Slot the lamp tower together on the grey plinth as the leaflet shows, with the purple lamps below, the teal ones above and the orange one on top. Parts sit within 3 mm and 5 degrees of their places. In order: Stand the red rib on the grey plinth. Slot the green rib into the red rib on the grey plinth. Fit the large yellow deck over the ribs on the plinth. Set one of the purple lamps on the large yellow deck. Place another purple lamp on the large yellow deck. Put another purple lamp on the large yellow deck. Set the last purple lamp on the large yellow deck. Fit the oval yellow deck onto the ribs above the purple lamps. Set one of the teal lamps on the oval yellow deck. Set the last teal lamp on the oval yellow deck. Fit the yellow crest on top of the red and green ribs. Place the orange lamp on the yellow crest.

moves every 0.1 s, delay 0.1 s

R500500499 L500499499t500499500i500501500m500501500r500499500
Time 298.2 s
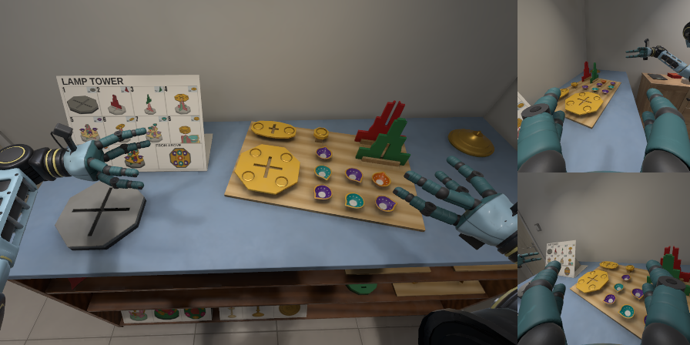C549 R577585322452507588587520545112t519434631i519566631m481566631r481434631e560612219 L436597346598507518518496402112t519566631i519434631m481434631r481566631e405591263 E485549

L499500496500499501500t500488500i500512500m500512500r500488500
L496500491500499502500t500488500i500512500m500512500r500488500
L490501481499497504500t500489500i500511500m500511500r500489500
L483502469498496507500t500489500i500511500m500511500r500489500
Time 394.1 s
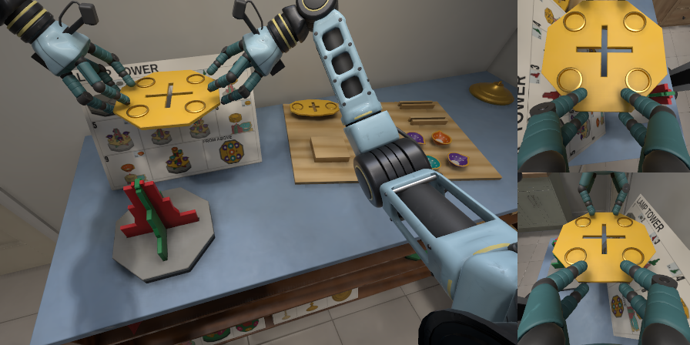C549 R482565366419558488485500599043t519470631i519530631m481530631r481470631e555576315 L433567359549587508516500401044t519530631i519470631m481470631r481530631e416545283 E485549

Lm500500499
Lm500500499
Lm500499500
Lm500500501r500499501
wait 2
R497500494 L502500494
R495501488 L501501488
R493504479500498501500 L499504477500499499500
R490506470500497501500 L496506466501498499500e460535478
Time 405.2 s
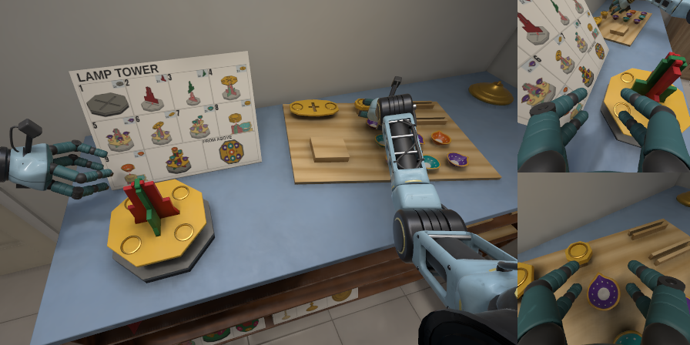C549 R598619417531558576593500462065t519459631i519541631m481541631r481459631e573598299 L419597336571557541550500414044t519530631i519470631m481469631r481530631e383580238 E485549

R500500499
hold
R500501499
R500503499
R500508499500499500500
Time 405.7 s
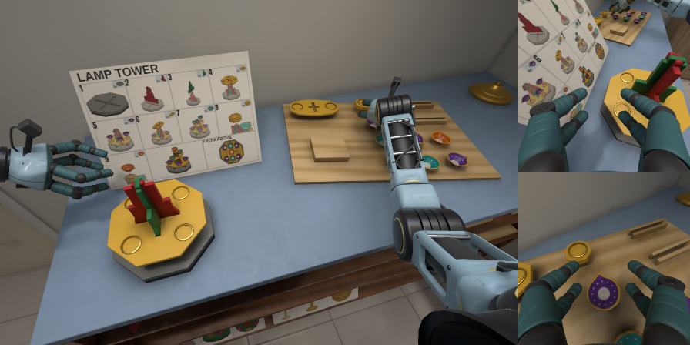C549 R598619417531558576593500462065t519459631i519541631m481541631r481459631e573598299 L419597336571557541550500414044t519530631i519470631m481469631r481530631e383580238 E485549

R500513499
R500514499
R500513499
R500509499
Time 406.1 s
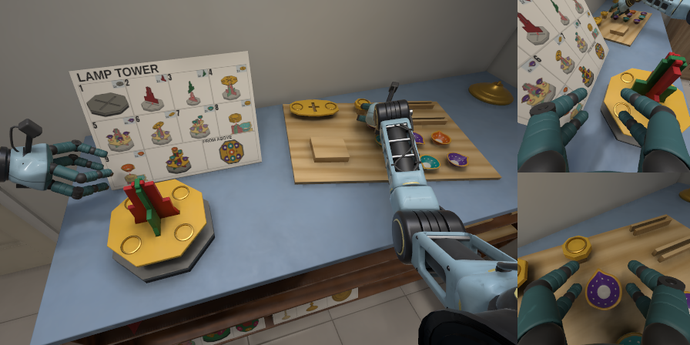C549 R598623417530558576593500463065t519459631i519541631m481541631r481459631e573599299 L419597336571557541550500414044t519530631i519470631m481469631r481530631e383580238 E485549

hold
hold
hold
Rt500505500i500495500m500496500r500505500
hold
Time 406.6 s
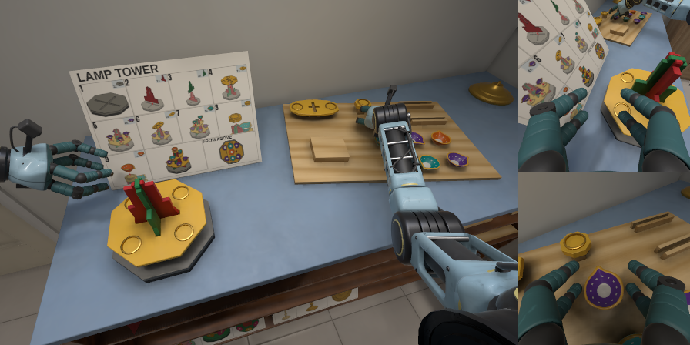C549 R598625417530558576593500463065t519459631i519541631m481541631r481459631e573599299 L419597336571557541550500414044t519530631i519470631m481469631r481530631e383580238 E485549

Rt500505500m500496500r500505500
Rt500505500i500495500m500495500r500505500
Rt500504500i500495500m500495500r500505500
Rm500495500
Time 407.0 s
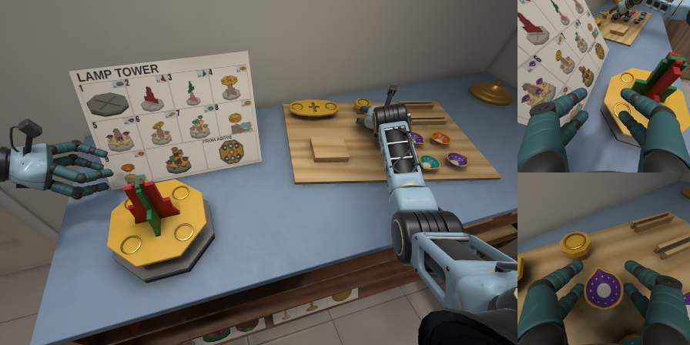C549 R598625417530558576593500463054t519465631i519536631m481536632r481465631e573599299 L419597336571557541550500414044t519530631i519470631m481469631r481530631e383580238 E485549

Rt500503499i500495499m500495499r500505499
Rt500501500i500499500m500498500r500501500
Rm500499500
hold
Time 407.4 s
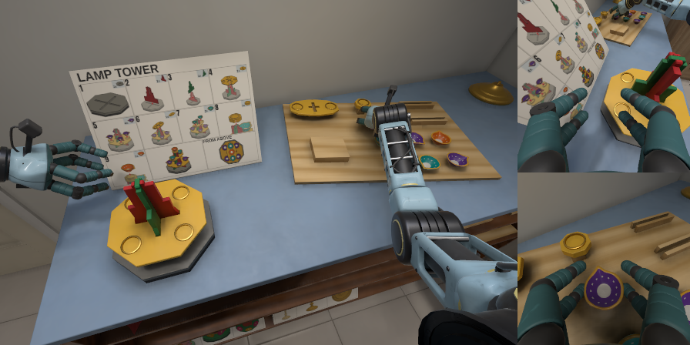C549 R598625417530558576593500463046t519469631i519531631m481532631r481468631e573599299 L419597336571557541550500414044t519530631i519470631m481469631r481530631e383580238 E485549

hold
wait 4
R500497499
R500493499
R500487499
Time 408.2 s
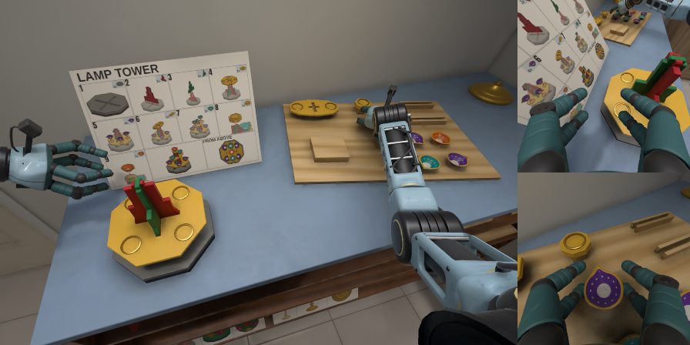C549 R598625417530558576593500463047t519469631i519532631m481532631r481468631e573599299 L419597336571557541550500414044t519530631i519470631m481469631r481530631e383580238 E485549

R500480499
R500472499
R500470499
R500473499
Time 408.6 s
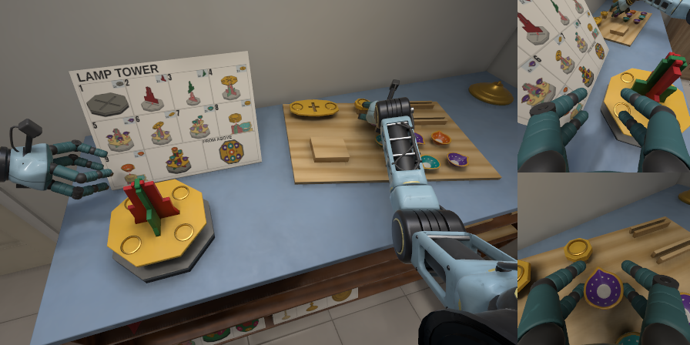C549 R598619417530558576593500463047t519469631i519532631m481532631r481468631e573598299 L419597336571557541550500414044t519530631i519470631m481469631r481530631e383580238 E485549

R500481498
hold
R501495499
hold
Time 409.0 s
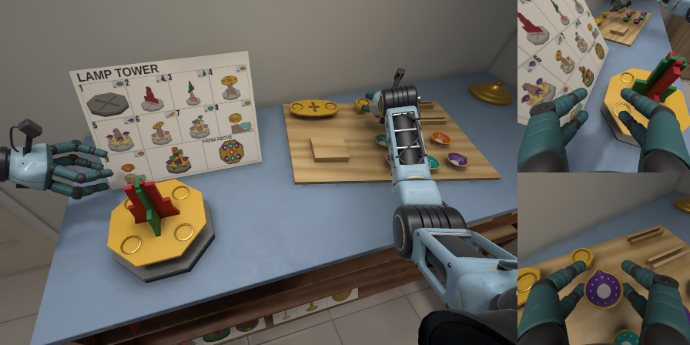C549 R598613417530558576593500463047t519469631i519532631m481532631r481468631e573597300 L419597336571557541550500414044t519530631i519470631m481469631r481530631e383580238 E485549

hold
hold
R497499494500498500500
R492498489500494500500
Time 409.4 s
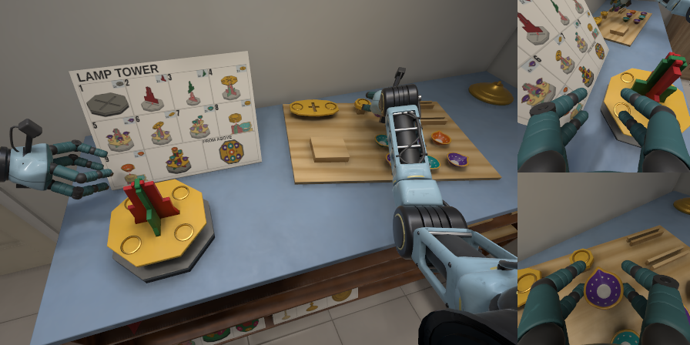C549 R598613417530558576593500463047t519469631i519532631m481532631r481468631e573597300 L419597336571557541550500414044t519530631i519470631m481469631r481530631e383580238 E485549

R484497478500488500500
R476496469501482500500e516522469
R468495458501476500500e522524459
R461495450500471500500
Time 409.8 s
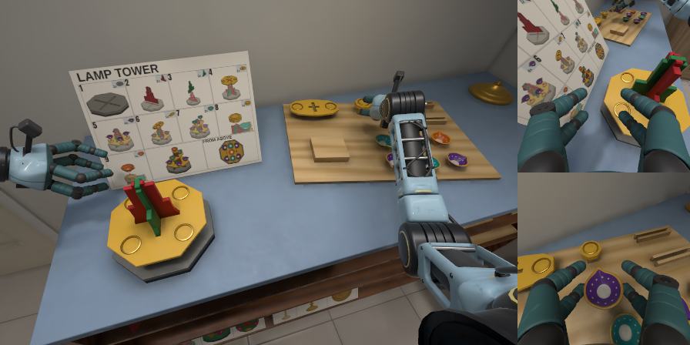C549 R592612410520557580597500475047t519469631i519532631m481532631r481468631e576602294 L419596336571557541550500414044t519530631i519470631m481469631r481530631e383580238 E485549

R457495445500468500500r500501500
R455496444500466500500
R455496444500466500500
R455498444499466500500
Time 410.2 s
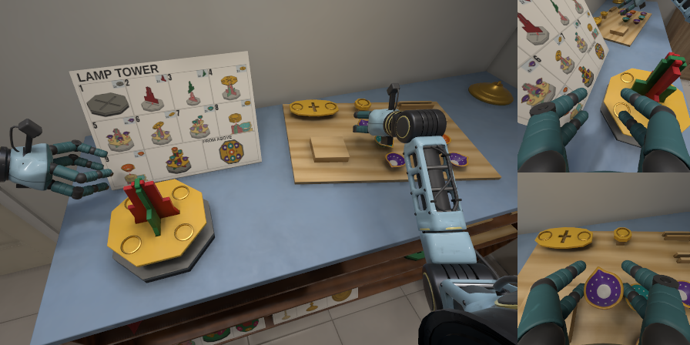C549 R578611393493557582600499509047t519469631i519532631m481532631r481468631e583609279 L419596337571557541550500414044t519530631i519470631m481469631r481530631e383580239 E485549

R455499444499466501500
R455500444499465501500
R454502445499465501500
R454504445500465501500
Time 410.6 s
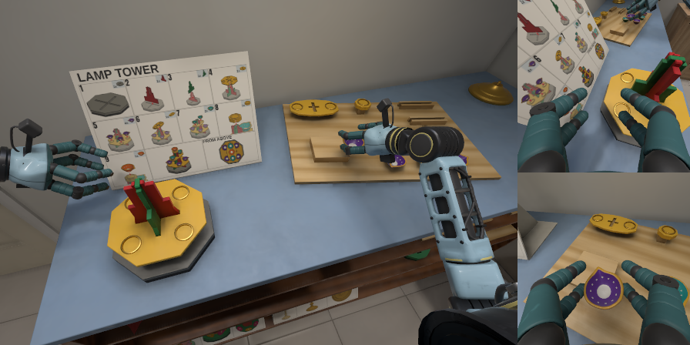C549 R563610375464557574590499544047t519469631i519532631m481532631r481468631e589610267 L419597337571557541550500414044t519530631i519470631m481469631r481530631e383580239 E485549

R455506445500466501500m500499499r500501499
R455507445499466501500
R455508445499466500500
R455510446499466500500
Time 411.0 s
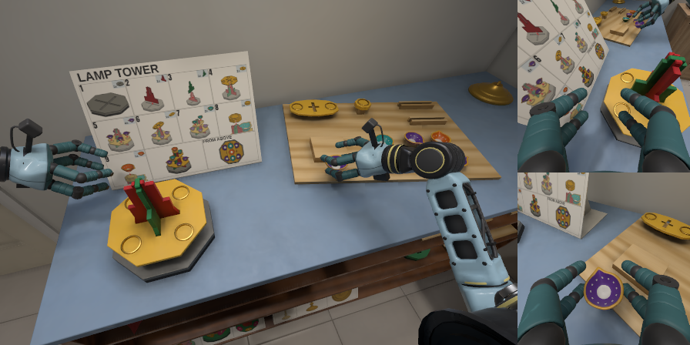C549 R546613356438558553564499577047t519469631i519532631m481532631r481468631e593610257 L419597337571557541550500414044t519530631i519470631m481469631r481530631e383580239 E485549

R455511446500466500500r500501500
R455513446499466501500m500499500
R455513446499467501500
R456514448499468501500
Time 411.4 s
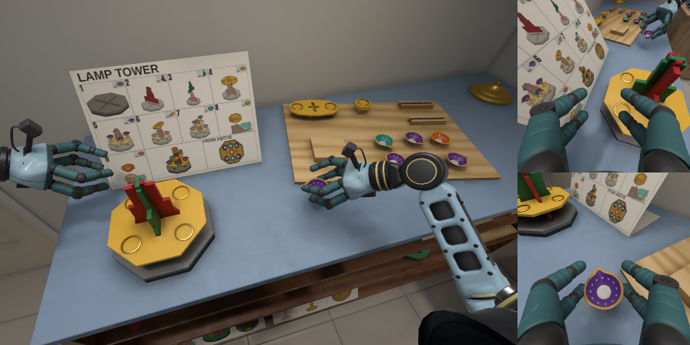C549 R531617338423558527533499595047t519469631i519532631m481532631r481468631e594609254 L419597337571557541550500414044t519530631i519470631m481469631r481530631e383580239 E485549

R461515453500471501500
R467515460500475500500r500501501
R477516471500481500500
R485517481499488500500m500499501
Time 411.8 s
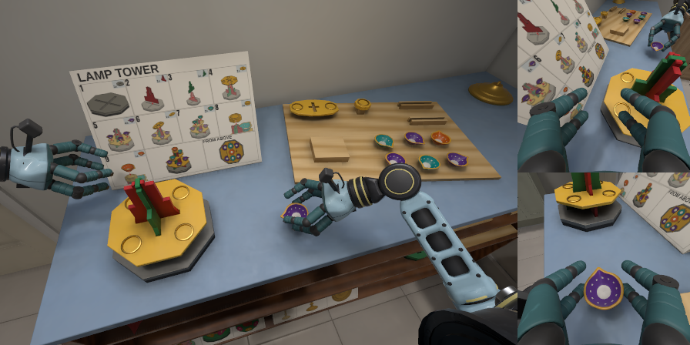C549 R519622324419558504505499600047t519469631i519532631m481532631r481468631e594609254 L419597337571557541550500414044t519530631i519470631m481469631r481530631e383580239 E485549

R492516490
R497514495
R500511498500499500500
R501507499
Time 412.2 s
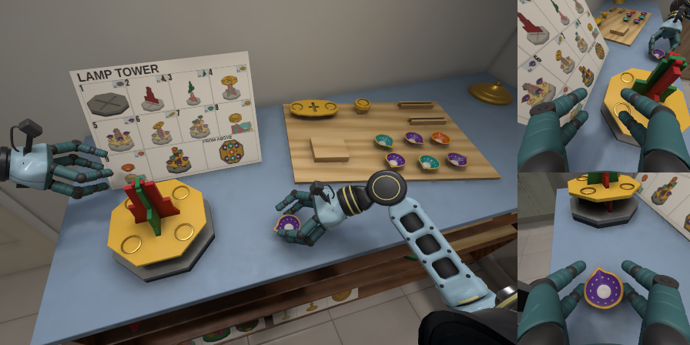C549 R517626322418558499499500600047t519469631i519532631m481532632r481468632e594610254 L419597337571557541550500414044t519530631i519470631m481469631r481530631e383580239 E485549

R500504499
Rr500502500
Rm500498499r500502499
hold
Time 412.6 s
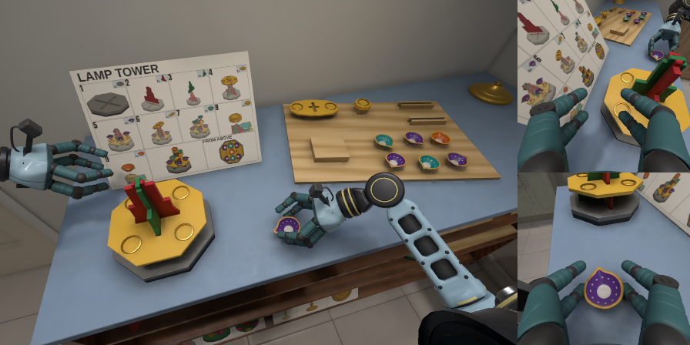C549 R517628322418558499499500600047t519469631i519532631m481532631r481469631e593610254 L419597337571557541550500414044t519530631i519470631m481469631r481530631e383580239 E485549

Rr500501499
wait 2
R499498499m500499500
R499497499501499500500
R499498499
R500500499
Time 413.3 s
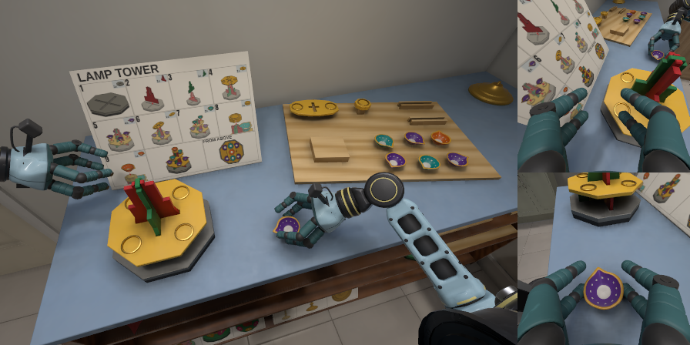C549 R517627322418558499498499600047t519469631i519532631m481531631r481468631e593610254 L419597337571557541550500414044t519530631i519470631m481469631r481530631e383580239 E485549

R501502499
L503497499
R502502499m500499500 L506493498
R503502500t500491500i500508500m500509500r500492500 L513484497t500510500i500490500m500490500r500510500
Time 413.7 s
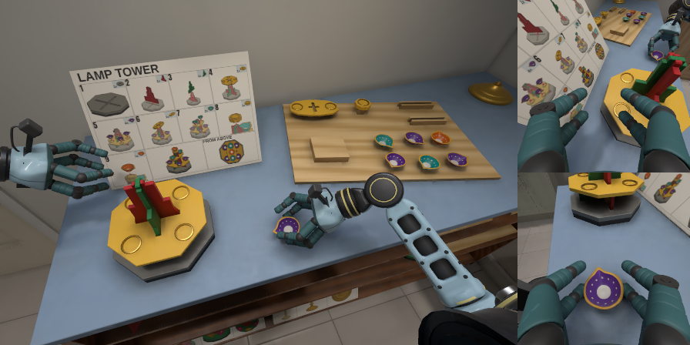C549 R517628322418558499498499600047t519469631i519532631m481532631r481468631e593610254 L420596337571557541550500414044t519530631i519470631m481469631r481530631e383580239 E485549

Rm500510500r500490500 L522473496
L533464495i500491500
R501500499m500503500r500496500 L542457494
Rr500499500 L550459492
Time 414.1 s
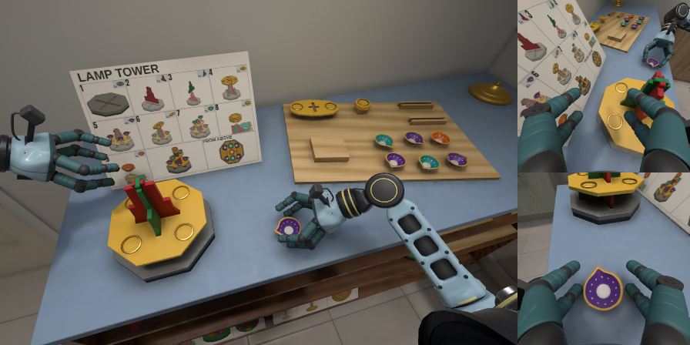C549 R517628322418558499498499600063t519460631i519539631m481540631r481460631e593610254 L429586336570558542551500414063t519540631i519460631m481460631r481539631e382578240 E485549

L557467491e502494513
L562482490
L565497490
R500498499 L567510489
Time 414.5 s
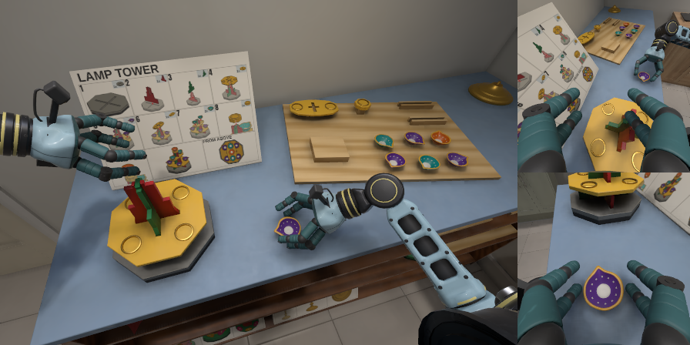C549 R517629322418558499498499600063t519460631i519539631m481540631r481460631e593610254 L447579333570558542551500414064t519540631i519460631m481460631r481540631e383577245 E485549

R500494499 L567519489
R502487500 L567525489
R505477502 L566529489
R513468506 L565532489
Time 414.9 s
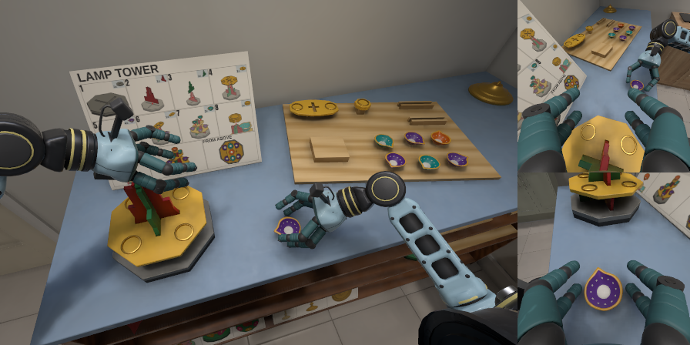C549 R517626322419558499498499600063t519460631i519539631m481540631r481460631e594610254 L466584330570558541551500414064t519540631i519460631m481460631r481540631e387580248 E485549

R524461513 L564535490
R535458519499500501500 L563537490
R544457524 L562539490
R550459528 L561540490
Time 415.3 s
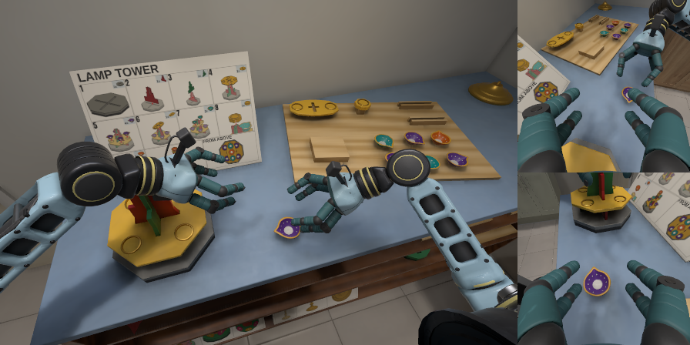C549 R525614326418558499498500600063t519460631i519539631m481540631r481460631e597607259 L487596327571557541550500414064t519540631i519460631m481460631r481540631e394588254 E485549

R553461529500501501500 L561540490
R554465530 L559541490e538524511
R554470530 L557541490e539523509
R547476526 L550539491
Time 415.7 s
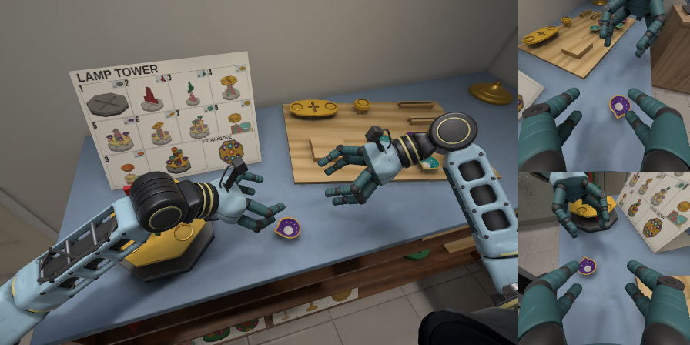C549 R544601337418557499499500600063t519460631i519540631m481540631r481460631e602600268 L508610324571557541550500414064t519540631i519460631m481460631r481540631e409598259 E485549

R536483520 L541535492
R523489512 L528529494
L516521495
L506513497
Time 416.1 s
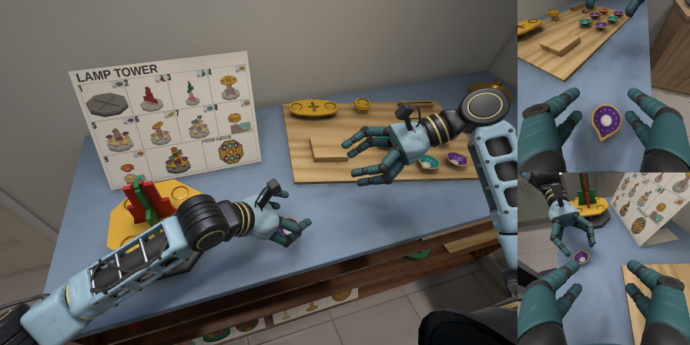C549 R554597342418557499499500600063t519460631i519540631m481540631r481460631e604596273 L519620323571557541550500414064t519540631i519460631m481460631r481540631e417603259 E485549

L502507498
hold
hold
L499500499
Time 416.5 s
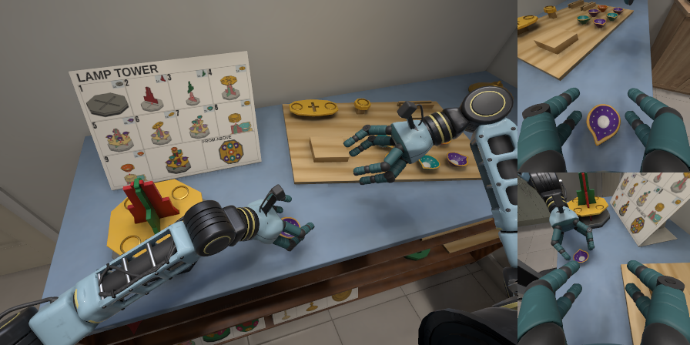C549 R554597343418557499499500600063t519460631i519540631m481540631r481460631e605596273 L520622322571557541550500414064t519540631i519460631m481460631r481540631e418603259 E485549

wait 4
L498499500
R499499499
hold
L499500499
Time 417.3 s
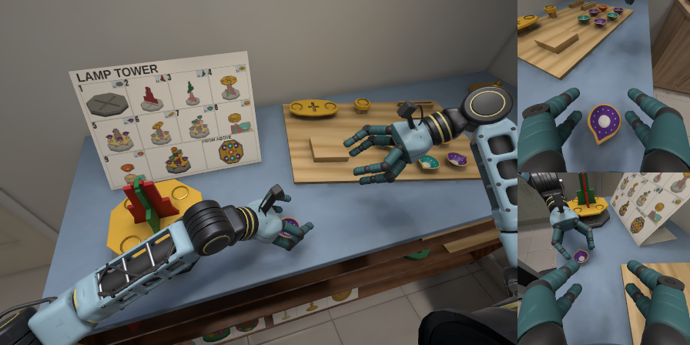C549 R554597343418557499499500600063t519460631i519540631m481540631r481460631e605596273 L520622323571557541550500414064t519540631i519460631m481460631r481540631e418603258 E485549

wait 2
L500502498
L500506498
L500511498
L500515498
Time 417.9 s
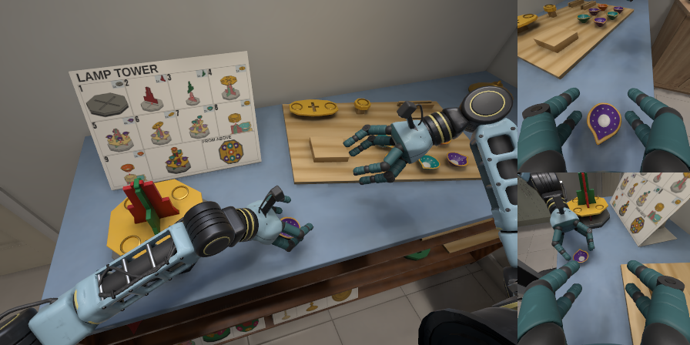C549 R554597343418557499499500600063t519460631i519540631m481540631r481460631e605596273 L520623322571557541550500414064t519540631i519460631m481460631r481540631e418604258 E485549

L500515498
L499513498
hold
L499503499
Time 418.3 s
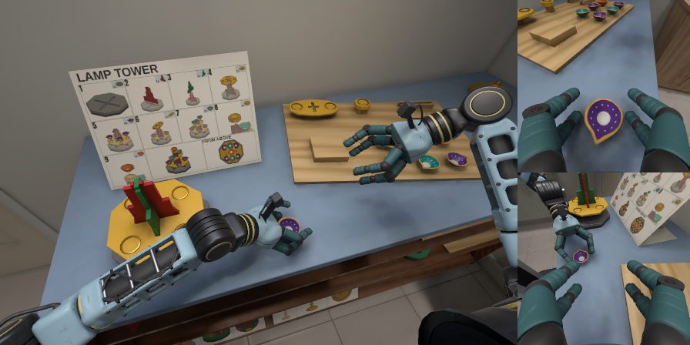C549 R554597343418557499499500600063t519460631i519540631m481540631r481460631e605596273 L520628322571557541550500414064t519540631i519460631m481460631r481540631e418605257 E485549

hold
Lt500496500i500505500m500505500r500496500
hold
Lt500495500i500505500m500505500r500495500
